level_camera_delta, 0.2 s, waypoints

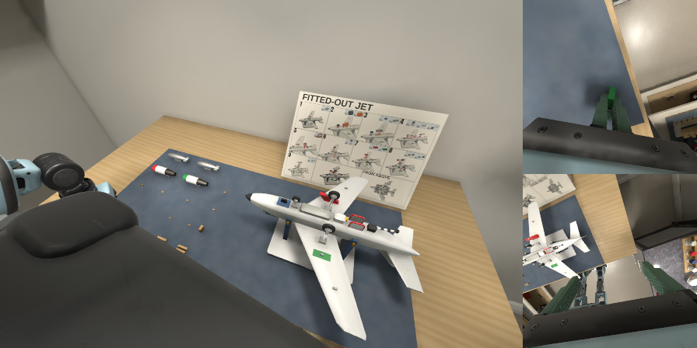R 422 137 59, 0 100 0, 88 0 -48, 110. L -453 525 311, 0 100 0, -83 0 -56, 9. Base. Head 29 46. Camera 549, 0 72 69, 100 0 0

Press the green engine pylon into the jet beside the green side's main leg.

L501490500500500500491 B500500500 E500499
